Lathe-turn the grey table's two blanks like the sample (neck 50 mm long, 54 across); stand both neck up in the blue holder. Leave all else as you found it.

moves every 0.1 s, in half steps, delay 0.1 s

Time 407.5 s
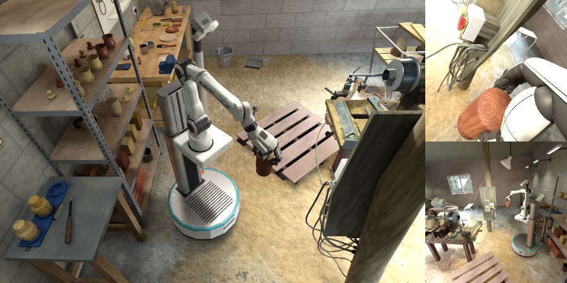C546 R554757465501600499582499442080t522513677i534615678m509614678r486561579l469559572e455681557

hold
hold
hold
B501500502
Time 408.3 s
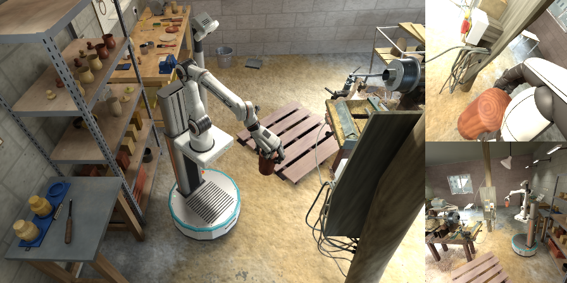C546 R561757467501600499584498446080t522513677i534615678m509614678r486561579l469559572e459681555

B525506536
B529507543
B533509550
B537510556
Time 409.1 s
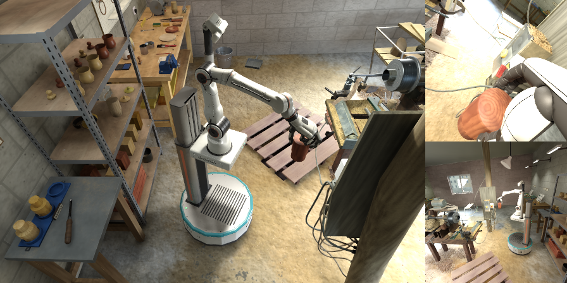C546 R615757493501600500597498476080t521513677i534615678m509614678r486561579l469559572e489681544

B551515576
B554516581
B554516582
B554516582
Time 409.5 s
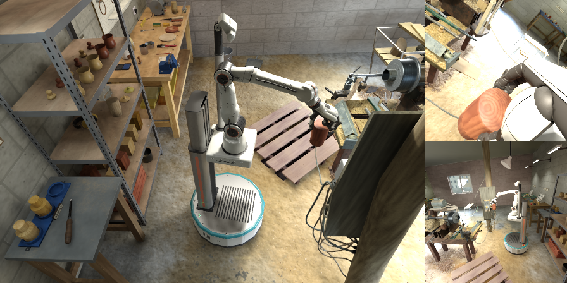C546 R647757523501600500600499500080t520513677i534615678m509615678r486561579l469559572e513681542

B555517583
B555517582
Rt503531496 B553516581
B552515580
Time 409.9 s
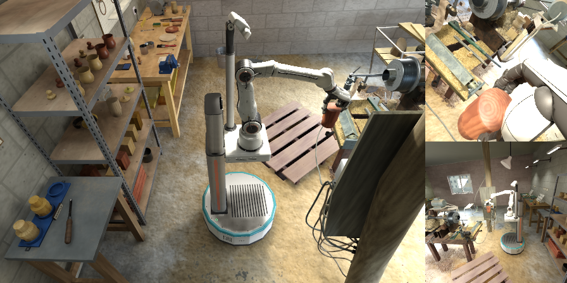C546 R670757557501600500598499522080t520513677i534615678m509615678r486561579l469559572e532681545

B550514576
B550514574
B547514569
B544513565
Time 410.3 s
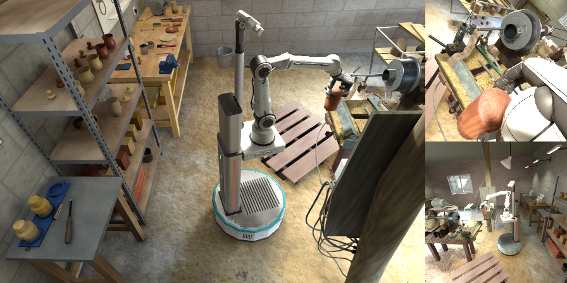C546 R685757597501600500590499544080t521513677i534615678m509614678r486561579l469559572e554681553

B540511561
B536510555
B533509550
B529507543
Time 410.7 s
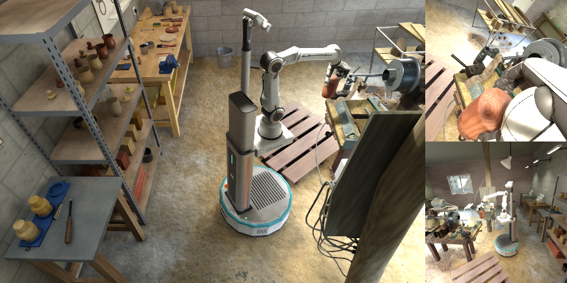C546 R690757629501600500581499559080t521513677i534615678m509614678r486561579l469559572e569681564

B524506536
B519505529
B514503521
B509502514
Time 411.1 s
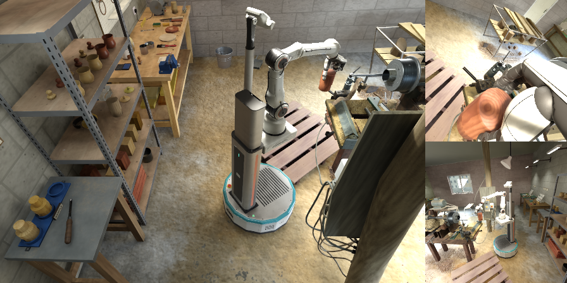C546 R690757648501600500574499567080t521513677i534615678m509614678r486561579l469559572e577681571

hold
hold
hold
hold
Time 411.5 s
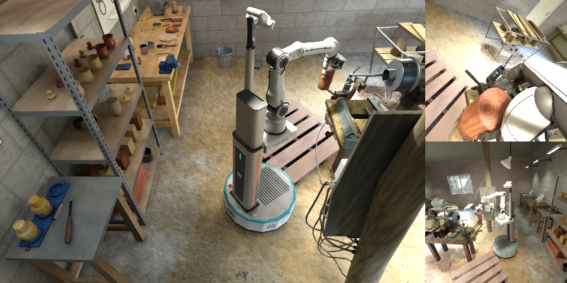C546 R690757651501600501573499568080t521513677i534615678m509614678r486561579l469559572e579681573

hold
R503496496504502494500
R506496495509506487500
R511494490513508482500
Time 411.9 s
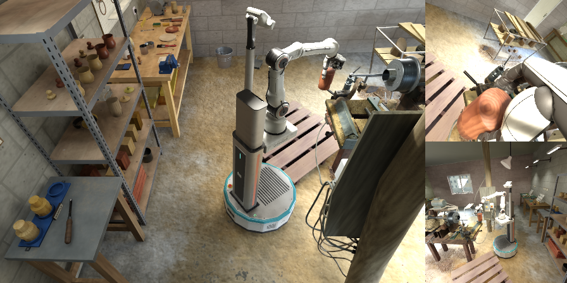C546 R691757651506600504574493567080t521513677i534615678m509614678r486561579l469559572e577681571

R512494489514510479500
R513496491514512479500
R514498493514510479500
R514498493514510479500
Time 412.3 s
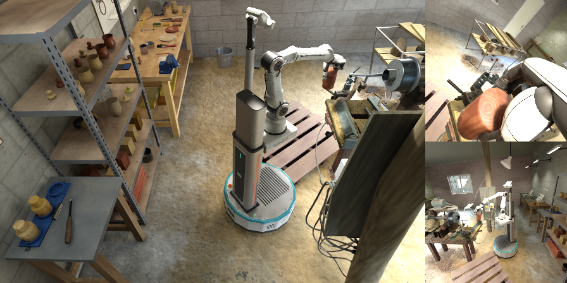C546 R695757650521597513577475559080t521513677i534615678m509614678r486561579l469559572e570683568

R513498491514512479500
R513498491514512479500
R514498493514510479500
R516500492512510480500
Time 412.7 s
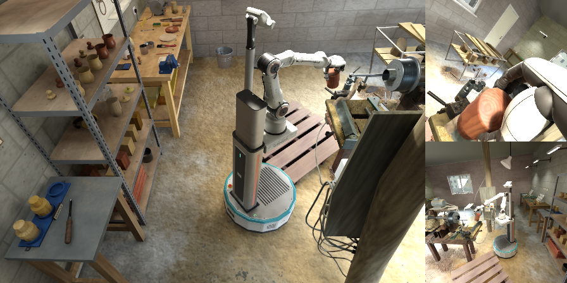C546 R698757649535591520577459550080t521513677i534614678m509614678r486561579l469559572e567684566

R516498492511510481500
R516498492511510481500
R516498492511510481500
R516500492511510481500
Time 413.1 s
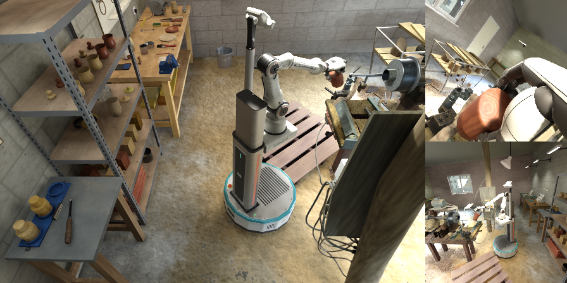C546 R703757647551582525573443539080t521512677i534614678m509614678r486561579l469559572e566684565

R517498494511510481500
R517496494509510482500
R521492496509510482500
R524484499508510480500
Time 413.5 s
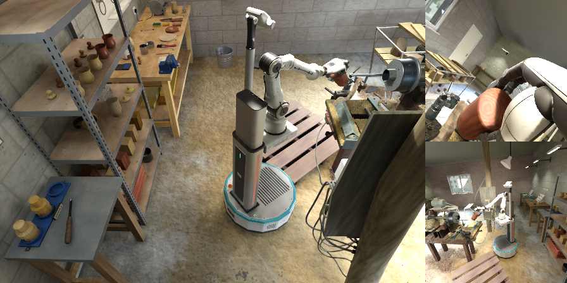C546 R708756647563573526567431529080t521512677i534614678m509614678r486561579l469559572e570683566

R525480501508510480500
R522480500507508478500
R521484498505508479500
R521492498505510479500
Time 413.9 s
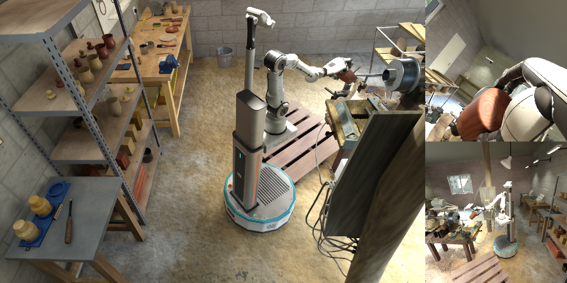C546 R714752647575561525558421521080t521512677i534614678m509614678r486561579l469559572e577681570

R519496497503510480500
R516504496500508482500
R515506495500508482500
R514512493500508482500
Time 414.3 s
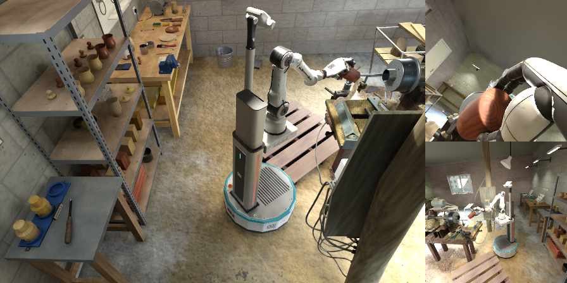C546 R718752646584551520548414517080t521512677i534614678m509613678r486561579l469559572e587680577

R512516492496508484500
R509520491494508483500
R506520490494508483500t503532496
R512514492493508481500
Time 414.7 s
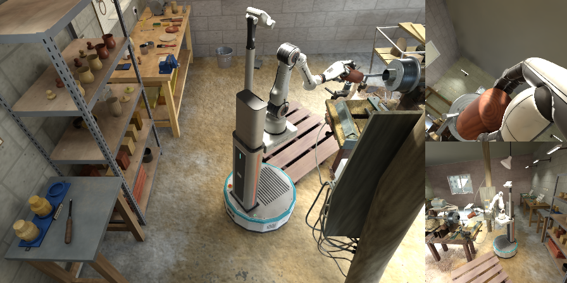C546 R721757644590541514539410518080t521512677i534613678m509613678r486561579l469559572e598680585

R517506494494510479500
R519502497494508479500
R519500497493508477500
R518500495491508478500
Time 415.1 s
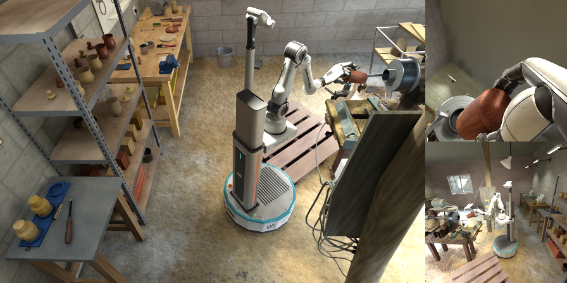C546 R725757643596528506526406521080t522511677i534613678m509613678r486561579l469559572e610683594

R518500495490508476500
R518500495490508476500
R521502496488508477500
R524502499486508478500
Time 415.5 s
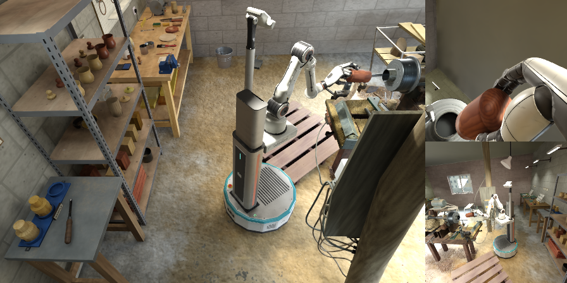C546 R730758642599512499512405528080t523511677i534613678m509613678r486561579l469559572e622688601

R529506503487506480500
R546518515492504484500
R560528526495502491500
R561530532497500495500
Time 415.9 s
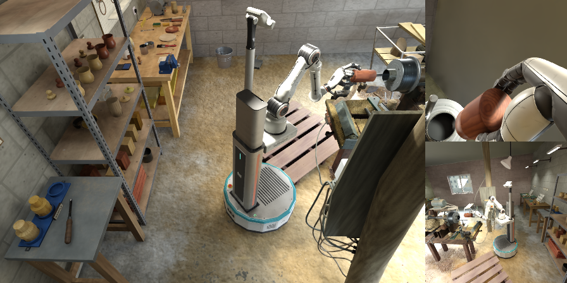C546 R738761644600502495503406534080t523511677i534613678m509613678r486561579l469559572e632694606

R548524525
R524512512
Rt500533497i498486499m500488497
R496494497
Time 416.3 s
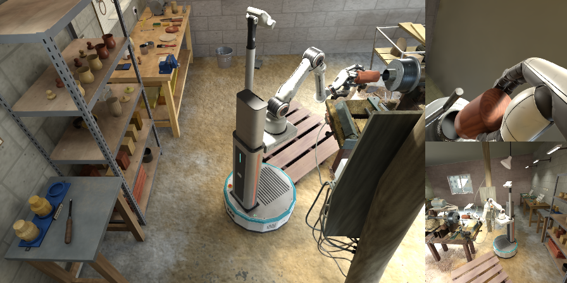C546 R747766649600500495502406535080t523511677i534613678m509613678r486561579l469559572e641702611

hold
hold
R499496498501500497500
R506498504
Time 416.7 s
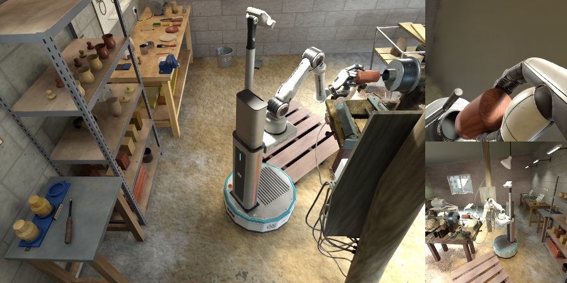C546 R747765649600501495502406535080t522511677i534613678m509613678r486561579l469559572e641702611

R521500510501502497500
R535502516502504495500
R543504519502504495500
R546504515
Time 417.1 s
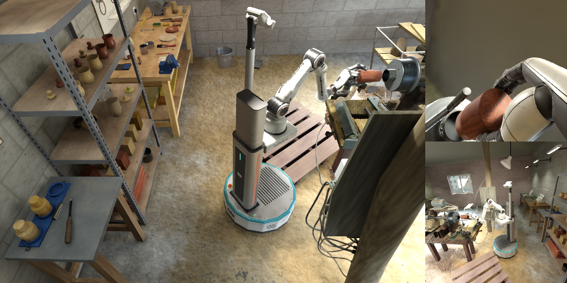C546 R754767652600499492501406534080t522511677i534613678m509613678r486561579l469559572e645707614

R540500509
R532498502499500498500
R524498499
R515496499
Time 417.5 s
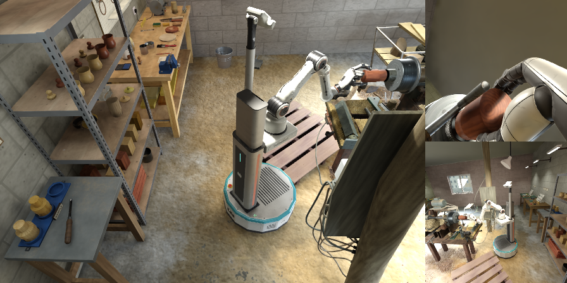C546 R762768653600498492501406534080t522511677i534613678m509613678r486561579l469559572e649711614

hold
R499494498
Rt500533496
hold
hold
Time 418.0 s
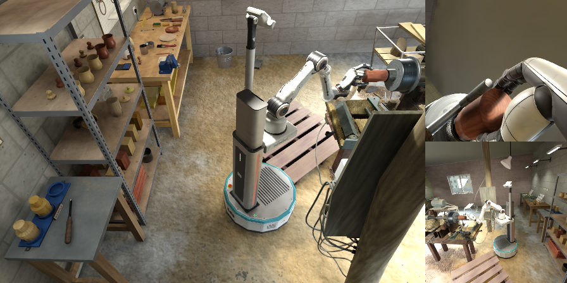C546 R763768653600498492501406534080t522511677i534613678m509613678r486561579l469559572e649711614

hold
R496494497
hold
hold
hold
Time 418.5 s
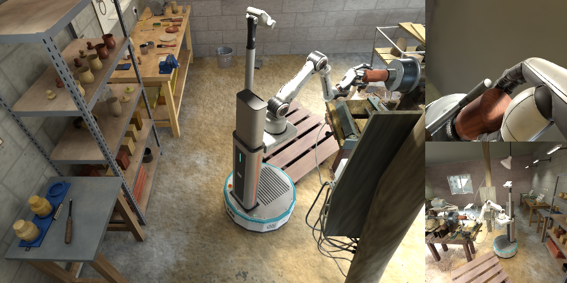C546 R763767653600498492501406534080t521511676i534613678m509613678r486561579l469559572e649711614

R499498498501502497500
R500500500
R503500501
R504498498
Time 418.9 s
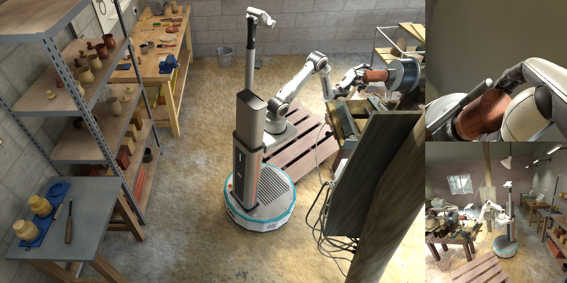C546 R763768653600498491501406534080t521511676i534613678m509613678r486561579l469559572e650712614

R507498496
R508496498
R508496498
R512496496
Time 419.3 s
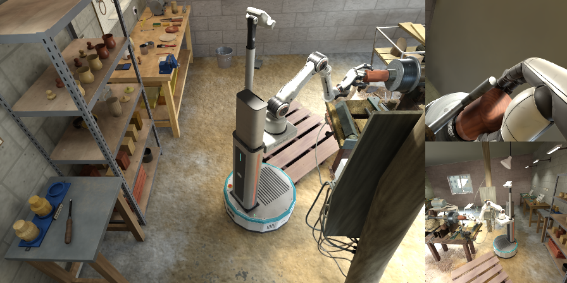C546 R765768654600498491501406534080t521511676i534613678m509613678r486561579l469559572e650712614

R515496495
R499496498
R496494493
hold
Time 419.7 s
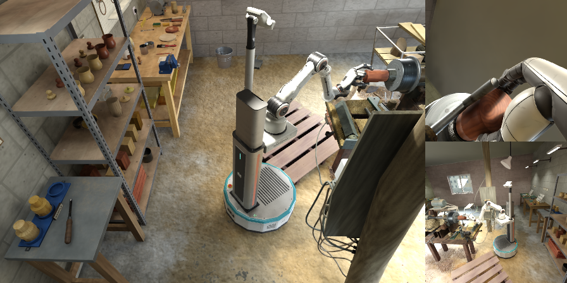C546 R765768654600498491501406534080t521511676i534613678m509613678r486561579l469559572e650713614

R500496496
hold
hold
R495494494500500500500
R490494494
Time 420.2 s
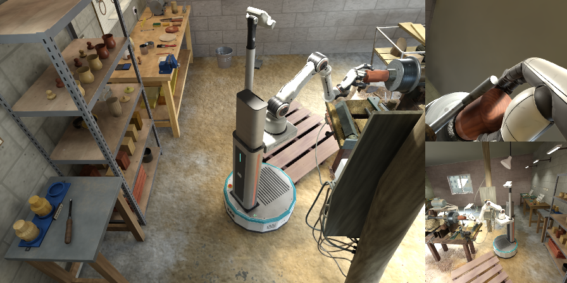C546 R765768653600498491501406534080t521511676i534613678m509613678r486561579l469559572e650712614

hold
hold
hold
hold
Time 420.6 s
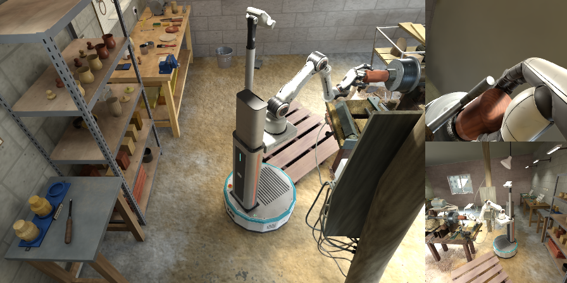C546 R764768653600499491502406534080t521511676i534613678m509613678r486561579l469559572e650712614

hold
R498494501499500498500
R500494504
R503494505
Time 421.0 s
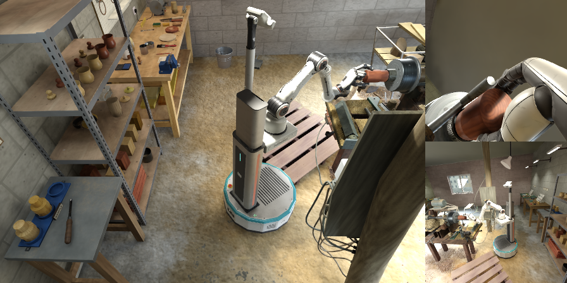C546 R764768653600498491502406534080t521511676i534613678m509613678r486561579l469559572e650712614

R505496502
R505496497
R510496497499500498500
R513496498
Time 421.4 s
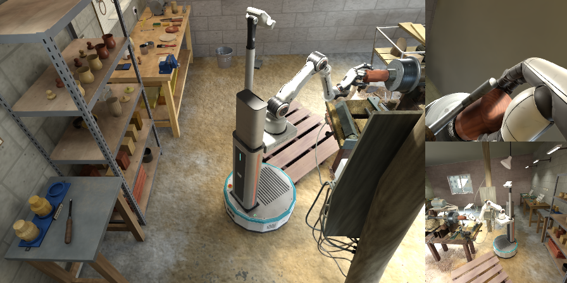C546 R765768654600499491502406534080t520511676i534613678m509613678r486561579l469559572e650712614

R499496498t504533497
hold
hold
hold
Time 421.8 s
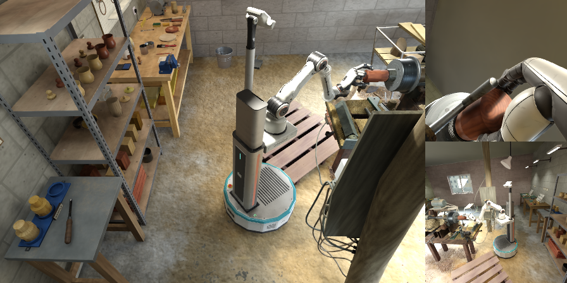C546 R765768654600499491502406535080t521511676i534613678m509613678r486561579l469559572e650712614

hold
hold
R497494499
R494494501
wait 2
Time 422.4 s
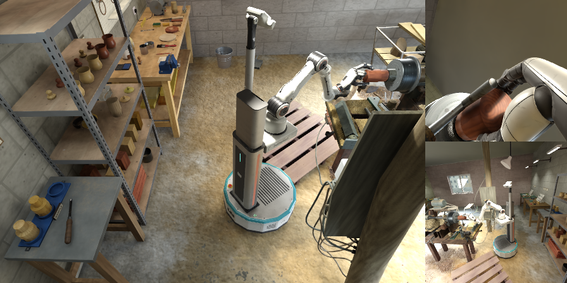C546 R764768654600499491502406535081t522511676i534613678m509613678r486561579l469559572e650712614

hold
R498496496
R498498492
R499498489501498497500
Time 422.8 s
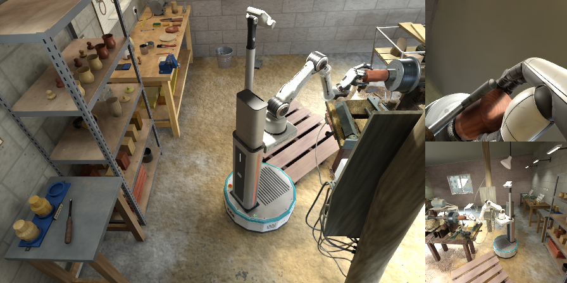C546 R764768654600499491502406535081t522511676i534613678m509613678r486561579l469559572e650712614

R503496492
R507496496
R510496497
R512496496
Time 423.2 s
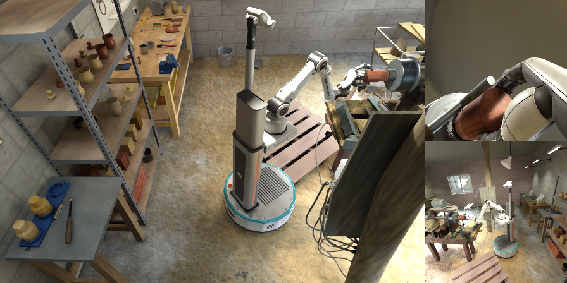C546 R765768653600498492501406534081t522511676i534613678m509613678r486561579l469559572e651712613

R508496498
R506496499
R508496498
R508494498
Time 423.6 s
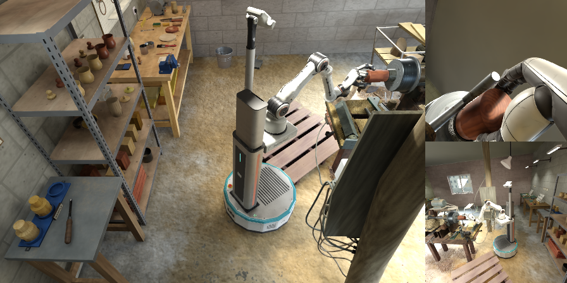C546 R767768653600498492501406534081t522511676i534613678m509613678r486561579l469559572e651713613

R508496498
R508496498
R508496498
R508496498
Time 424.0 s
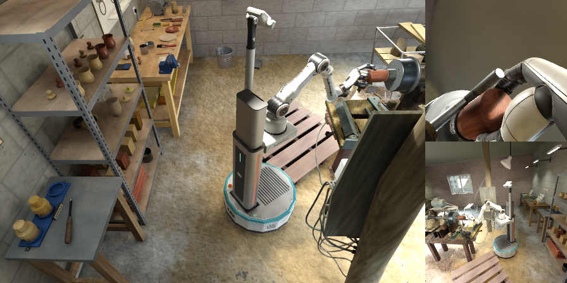C546 R770768653600498492501406534081t522511676i534613678m509613678r486561579l469559572e652714613

R509496495
R509496495
R508496498
R508496498
